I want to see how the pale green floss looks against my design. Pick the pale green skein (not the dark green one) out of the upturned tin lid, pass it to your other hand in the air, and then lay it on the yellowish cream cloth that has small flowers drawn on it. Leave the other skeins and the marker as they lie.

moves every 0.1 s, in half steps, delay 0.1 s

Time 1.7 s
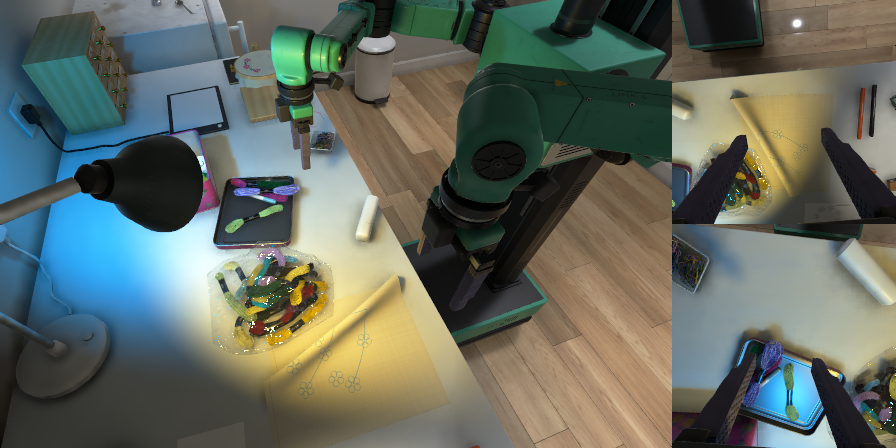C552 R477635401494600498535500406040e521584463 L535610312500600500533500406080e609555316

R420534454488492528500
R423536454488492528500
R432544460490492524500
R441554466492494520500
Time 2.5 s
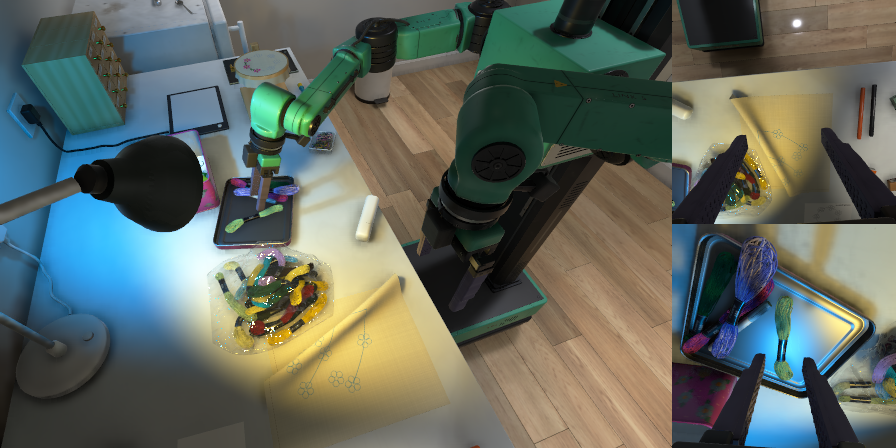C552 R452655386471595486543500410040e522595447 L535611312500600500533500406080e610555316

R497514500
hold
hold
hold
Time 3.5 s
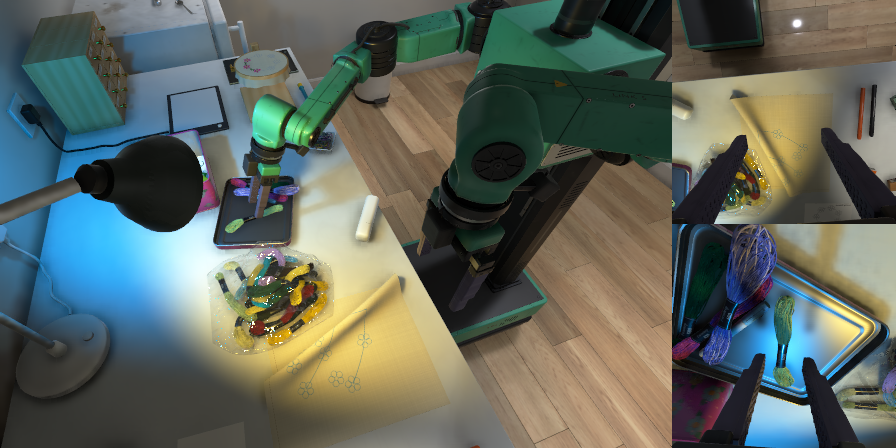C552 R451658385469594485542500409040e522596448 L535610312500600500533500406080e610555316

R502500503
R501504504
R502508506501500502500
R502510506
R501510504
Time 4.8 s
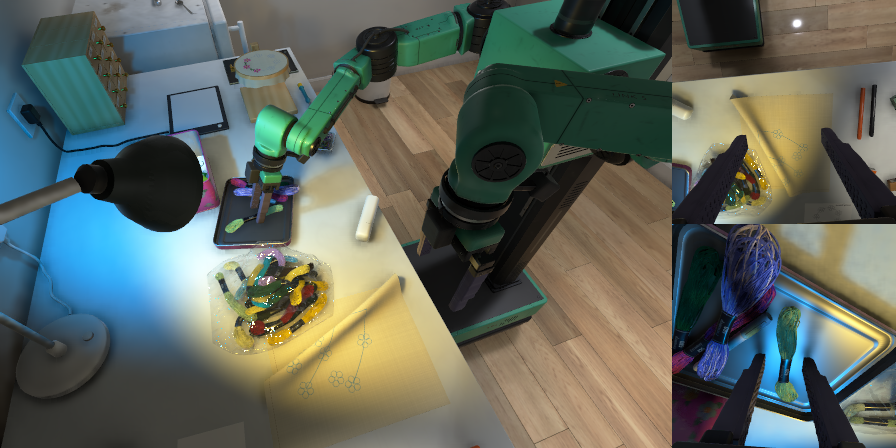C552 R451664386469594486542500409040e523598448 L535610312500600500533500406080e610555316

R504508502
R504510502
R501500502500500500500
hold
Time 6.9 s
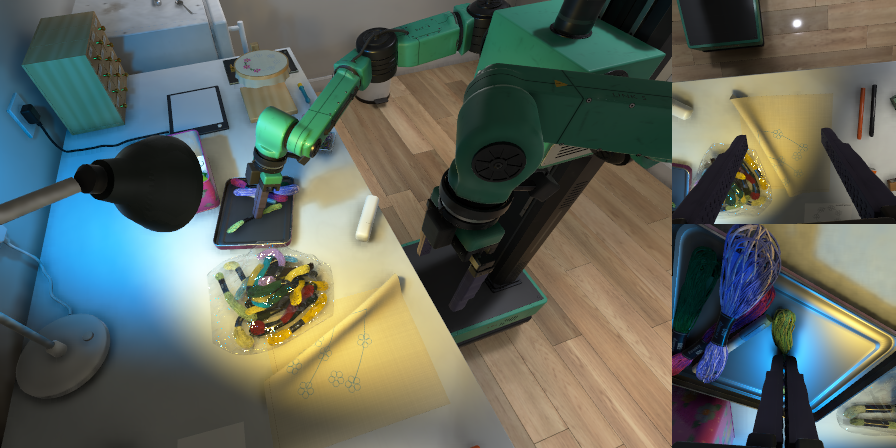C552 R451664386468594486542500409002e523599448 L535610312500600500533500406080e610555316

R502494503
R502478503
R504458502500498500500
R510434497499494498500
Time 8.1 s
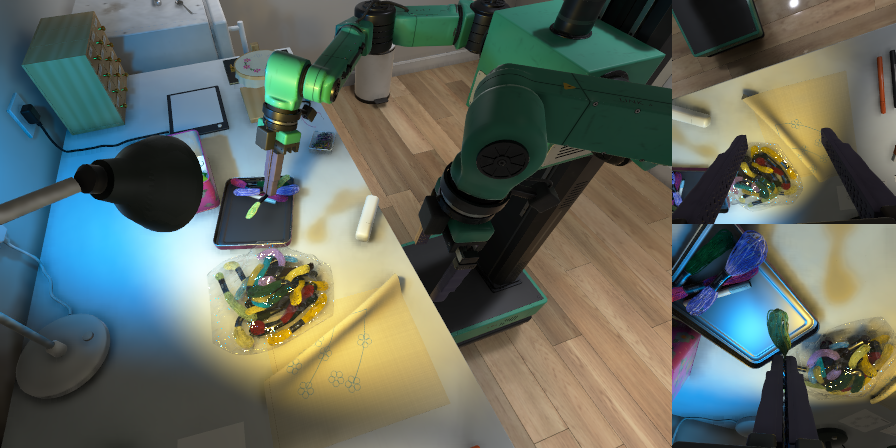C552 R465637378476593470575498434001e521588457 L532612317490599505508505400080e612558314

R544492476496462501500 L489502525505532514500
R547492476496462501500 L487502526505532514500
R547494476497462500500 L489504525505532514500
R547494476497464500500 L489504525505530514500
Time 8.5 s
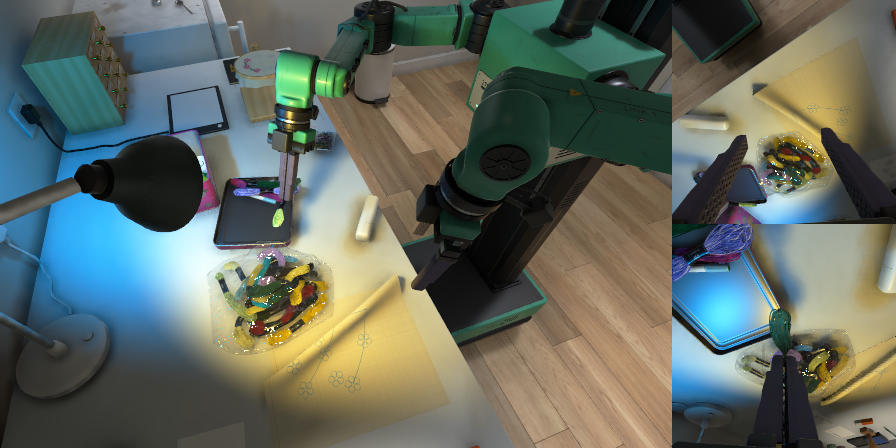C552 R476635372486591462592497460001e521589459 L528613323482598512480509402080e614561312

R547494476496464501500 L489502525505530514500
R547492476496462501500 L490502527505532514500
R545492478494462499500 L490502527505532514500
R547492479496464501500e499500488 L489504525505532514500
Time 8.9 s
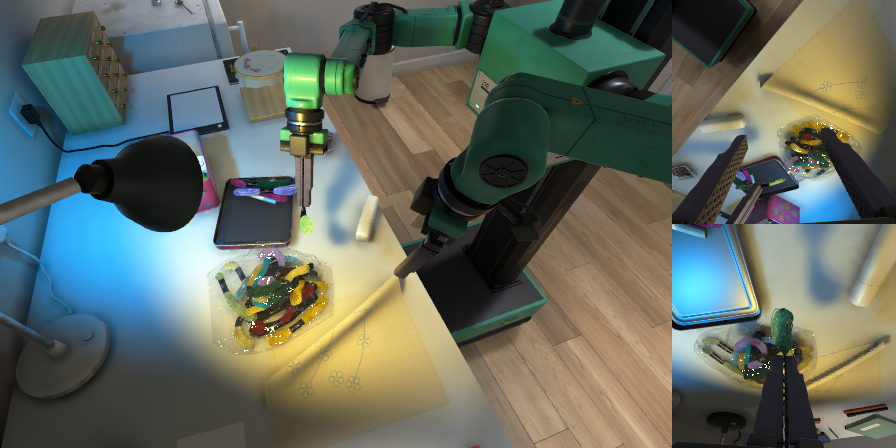C552 R485634366497590457599497486001e521590458 L526614328476595521457509410080e614564310

R547492479496464501500e500498486 L489502525505532514500
R547492479496464501500e501498484 L490504527505530514500
R547492479496462501500 L491504526505530514500
R548492478496462501500 L491504526505532514500
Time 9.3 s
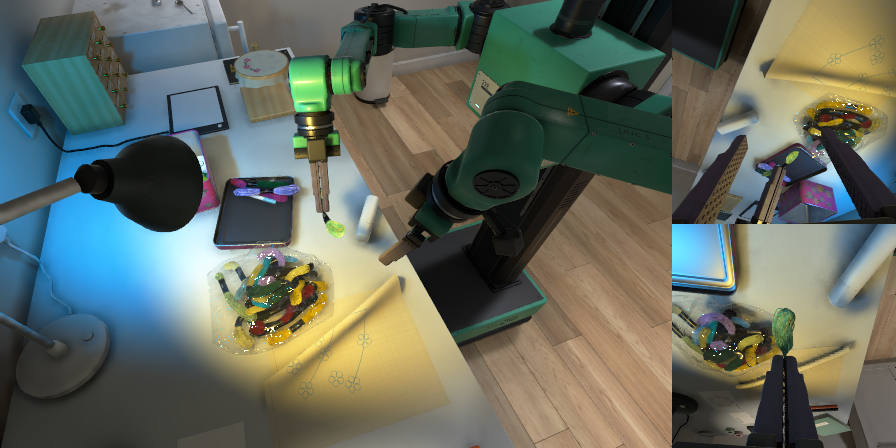C552 R495632361509589455599497514001e521590456 L523615333473591530437506423080e614566309

R547492479496464501500 L490504524505532514500
R547492479496464501500 L492508523505530514500
R545494480496464501500 L490510524505530514500
R542494483497468500500 L486528532503522510500
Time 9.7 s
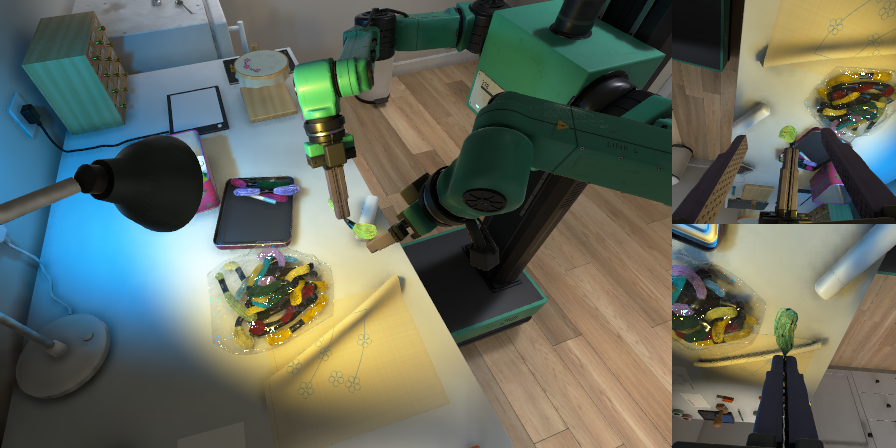C552 R503631357519588456593499537001e521590452 L521617337472588538422503437080e613567309

R538494485497472500500 L480546541502512506500
R529494489497476500500 L479552539
R521496495497484500500 L483548532
R513496498498492501500 L489538523
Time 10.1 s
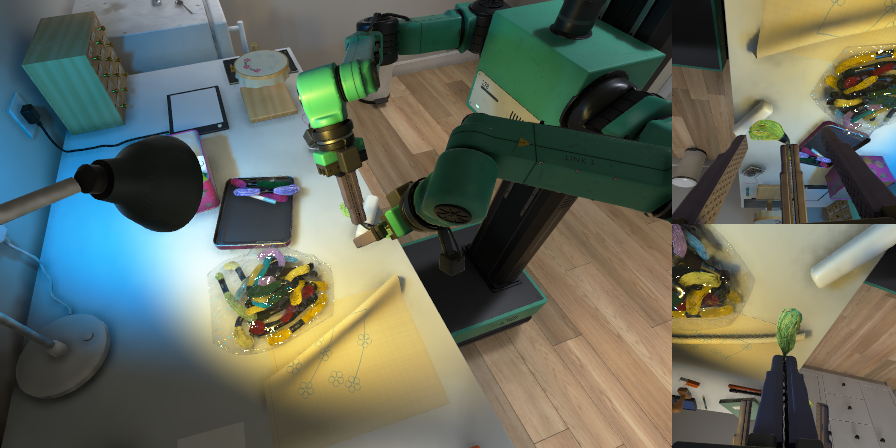C552 R511631353528587459583499555001e522591446 L516627345472586542417500444080e607568310

L493526515
L499512508
hold
L501498502
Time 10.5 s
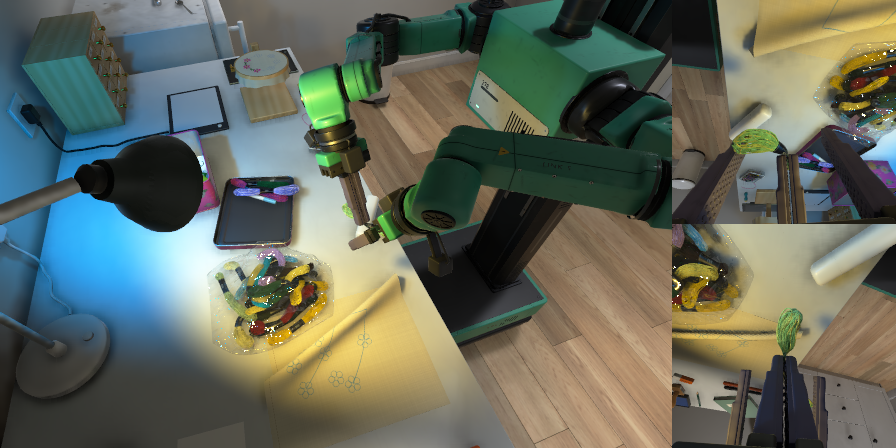C552 R511630353528587459583500556001e523591446 L516631347472586542417500444080e605568310

hold
hold
hold
L502496503
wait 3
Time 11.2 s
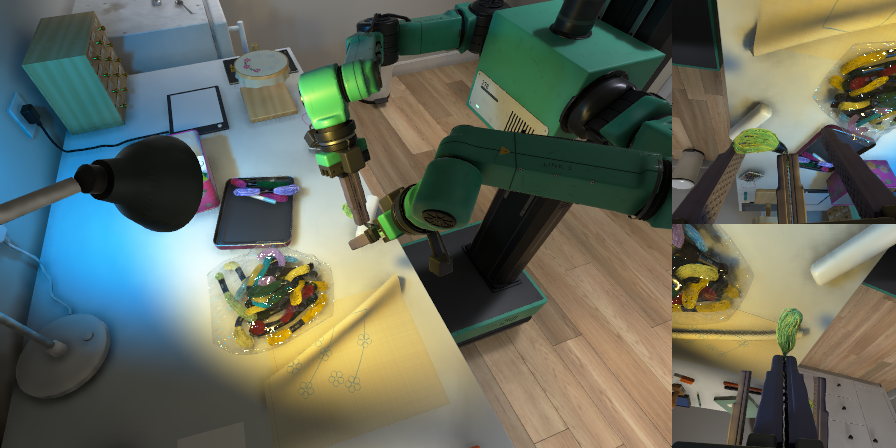C552 R511630353528587459583500556001e523591446 L516631347472586542417500444080e605568310

L501498502500500500460
L501498502500500500460
L502498503498500501460
L502498503498500501460
L502498503500500500467
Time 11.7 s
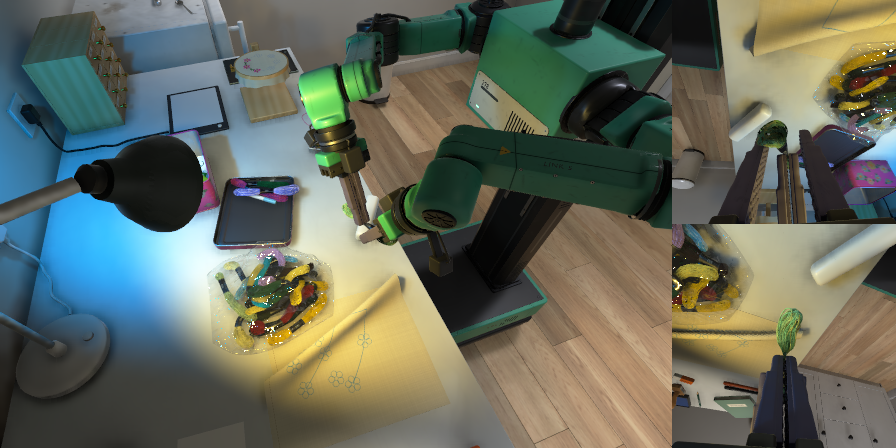C552 R511630353528587459583500556001e523591446 L516631347472586542417500444033e605568310

hold
hold
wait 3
R501498502500500500538
hold
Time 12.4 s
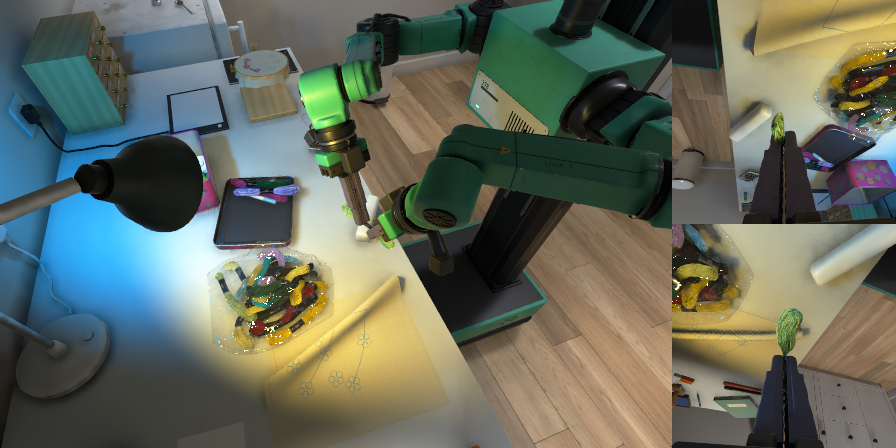C552 R511630353528587459583500556001e523591446 L516631347472586542417500444002e605568310

hold
hold
hold
hold
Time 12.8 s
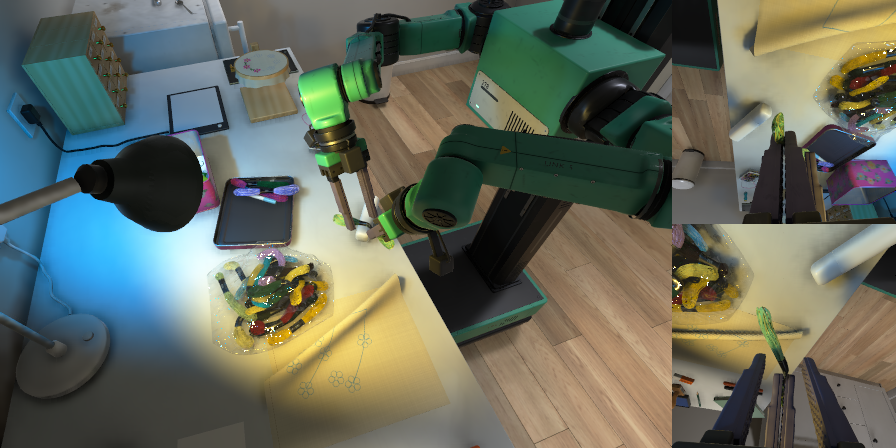C552 R511630353528587459583500556039e523591446 L516631347472586542417500444002e605568310

R500492507 L500498500500498500500
R496480512 L501498494500496500500
R489466523 L503500483501490502500
R484458533e496480515 L504502470501482504500
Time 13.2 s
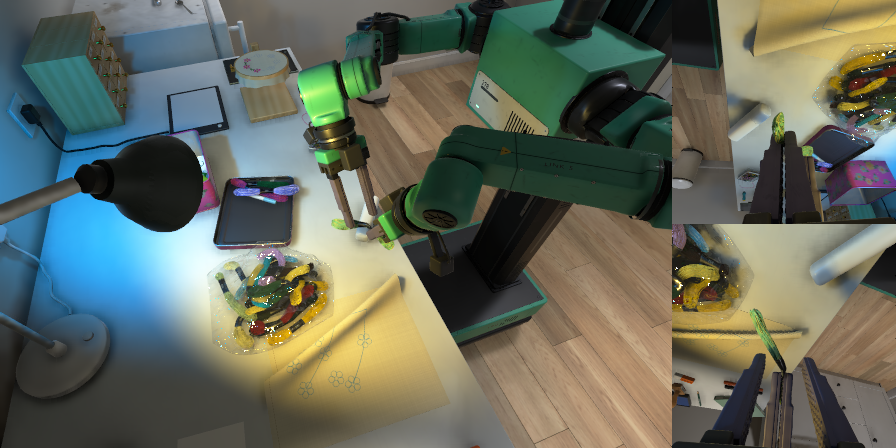C552 R511628354528587459583500556039e522589447 L515631346471586541418500442002e607568309

R483456542e496478525 L504502458502474506500
R480460548e495482528 L505502445503468505500
R482466550e495490528 L508504438505464507500
R482472547e497492527 L506506437503462508500
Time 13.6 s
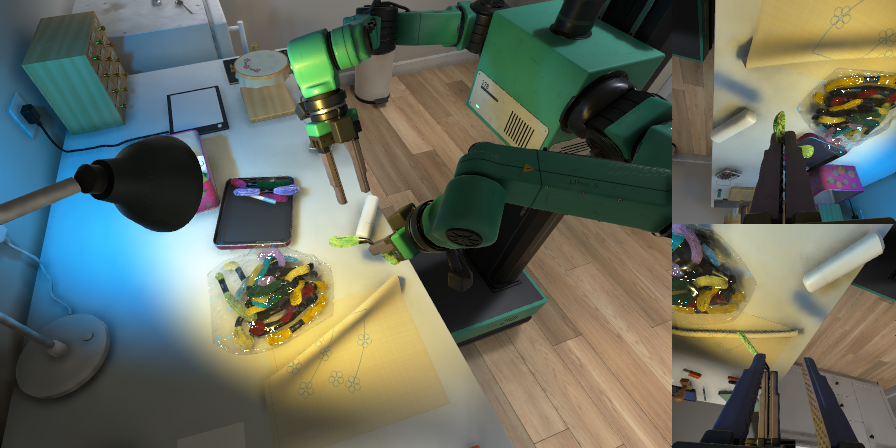C552 R507620362528587459583500556039e521586452 L516631337461584537429499429002e613572307

R486480539e499492523 L506510437503462508500
R490484531 L505516435503464505500
R493488522 L508526428503468505500
L510540417502472506500
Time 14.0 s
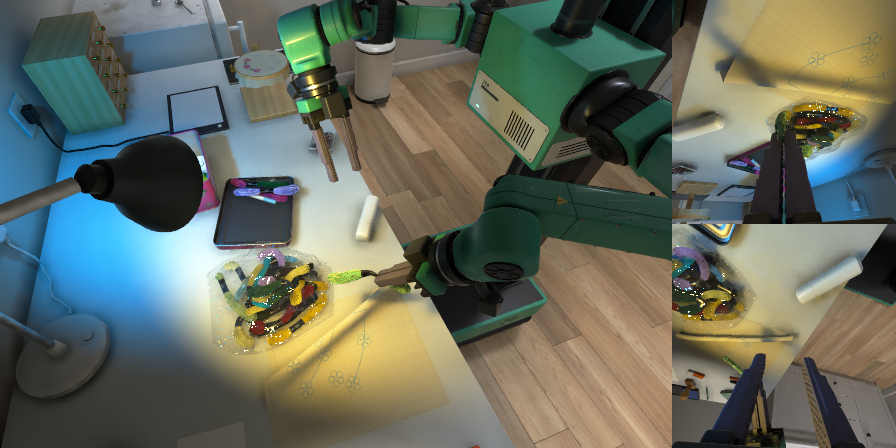C552 R503615370528587459583500556039e521584458 L517635321447581527454499411002e625583306

L512554410502474506500
L512562410501474504500
L512568420501476504500
L510572439500480503500
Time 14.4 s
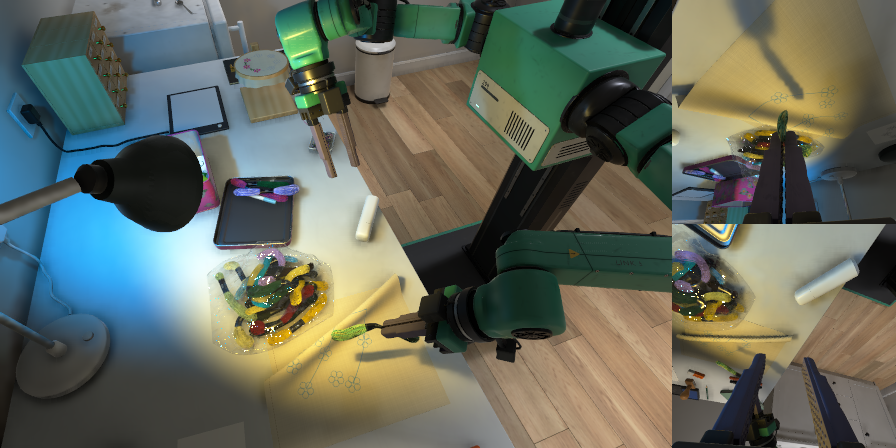C552 R503615371528587459583500556039e521584458 L519645304441578519469500405002e628588306

L507568461500486503500
L503560480500490503500
L502546496
L501528502
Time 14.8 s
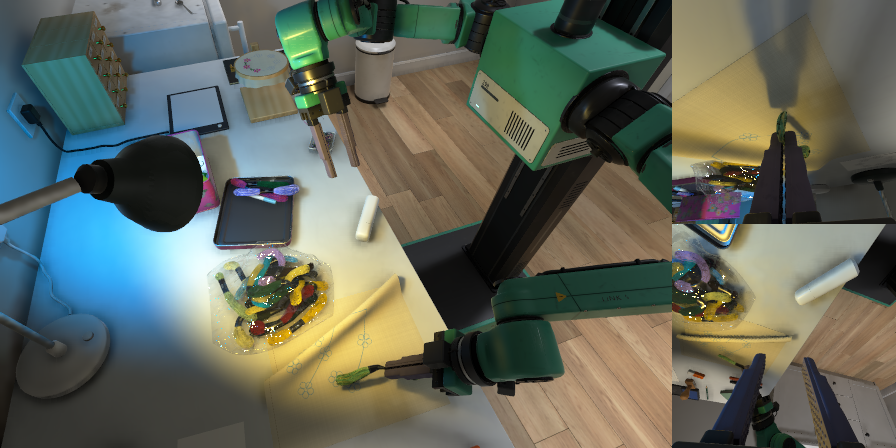C552 R503615371528587459583500556039e521584458 L520661295437577512481500402002e625587305

L501512502
hold
hold
hold
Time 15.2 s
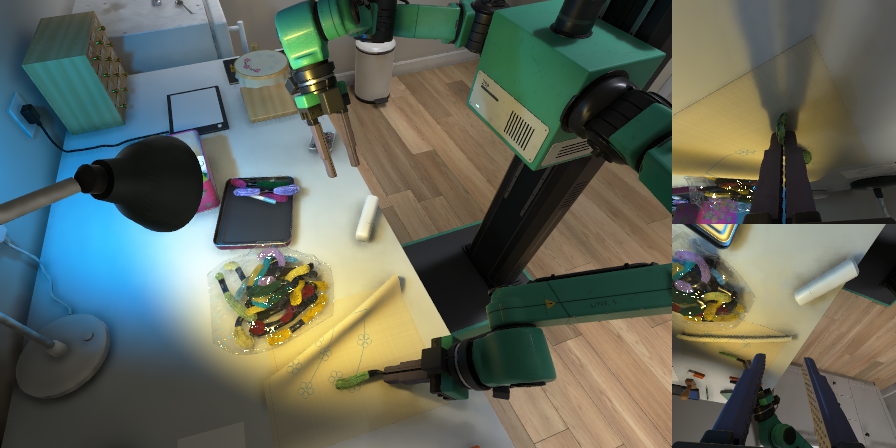C552 R503615371528587459583500556039e521584458 L520664294437577512481500402002e624587305

L502500503500498500540
L502500503500498500540
L502500503500500500540
L502500503499500498540
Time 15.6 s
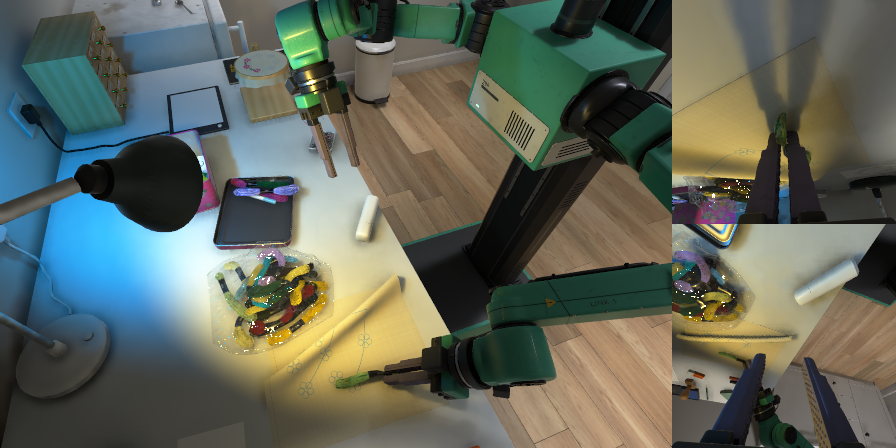C552 R503615371528587459583500556039e521584458 L520664295437576512482500402021e624587305

L502500503500500497513
hold
hold
hold
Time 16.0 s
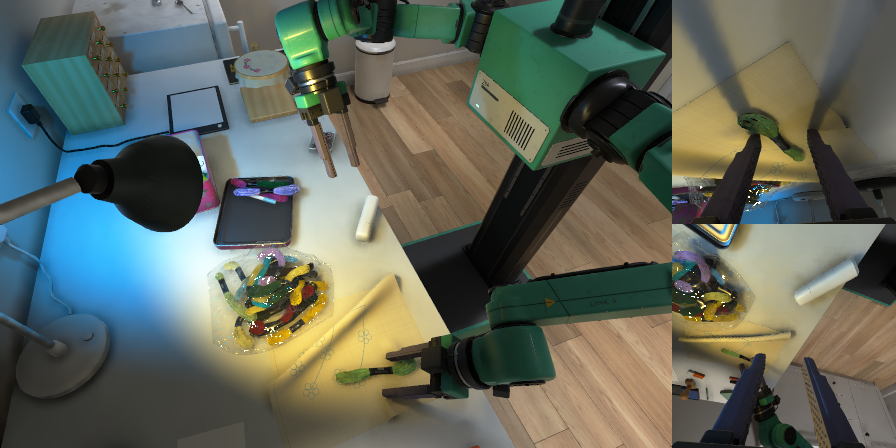C552 R503615371528587459583500556039e521584458 L520664295437577512481500402050e624587305

L501498502
L501486502
L501470502
L504448502
L510430503499500498500
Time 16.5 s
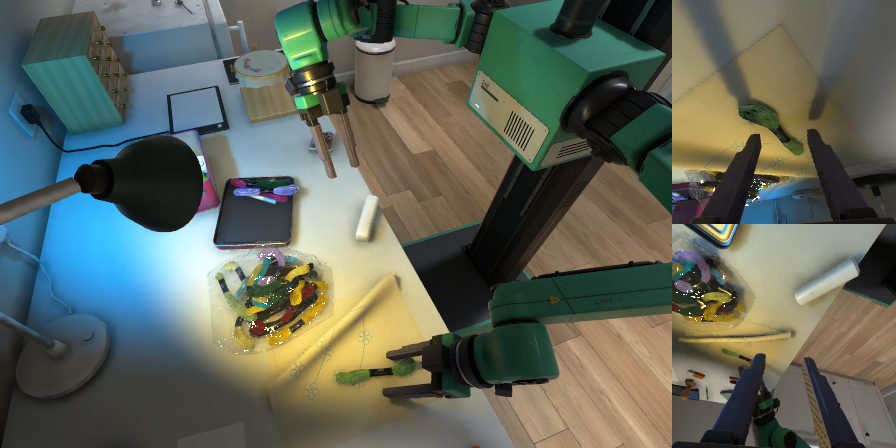C552 R503615371528587459583500556039e521584458 L520660294438577512482500402050e625587305

L521422502497500485500
L530418498496500473500
L535422497495500469500
L533428498495502472500
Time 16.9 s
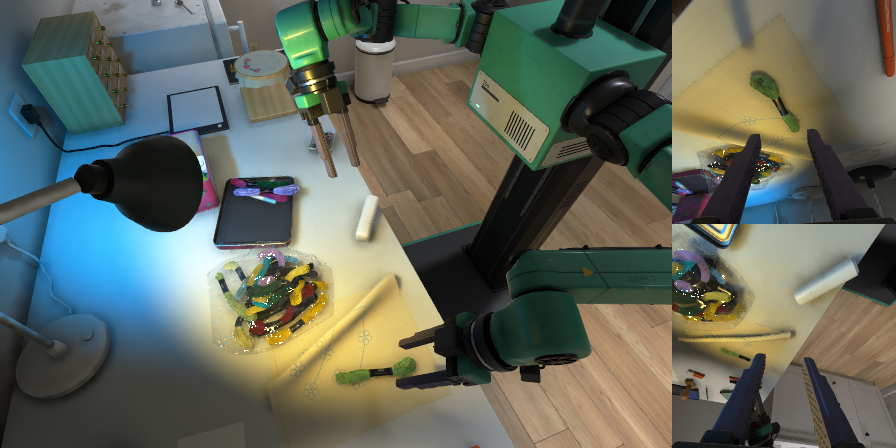C552 R503615371528587459583500556039e521584458 L526642294449586509482500402050e629589306

L528442498497502478500
L522456499498500484500
L513476501497500490500
hold
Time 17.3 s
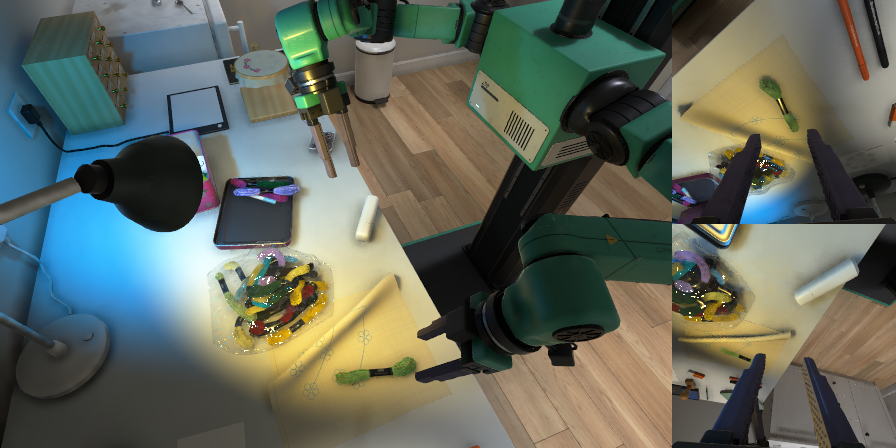C552 R503615371528587459583500556039e521584458 L530633293459591508482500402050e627584306

L502498503
hold
hold
hold
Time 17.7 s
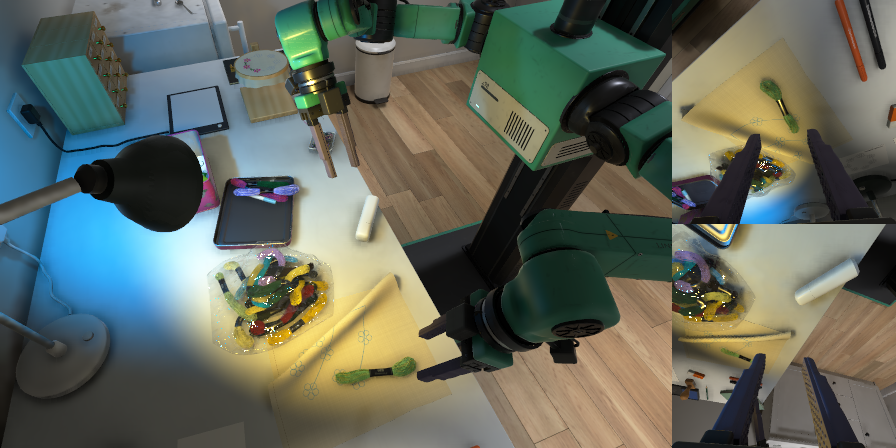C552 R503615371528587459583500556039e521584458 L530633293461592507482500402050e627583306

hold
hold
hold
hold
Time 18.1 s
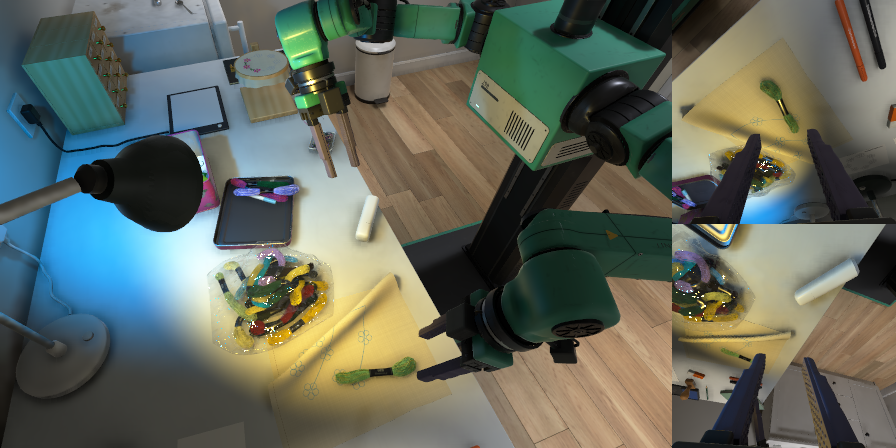C552 R503615371528587459583500556039e521584458 L530633293461592507482500402050e627583306

done
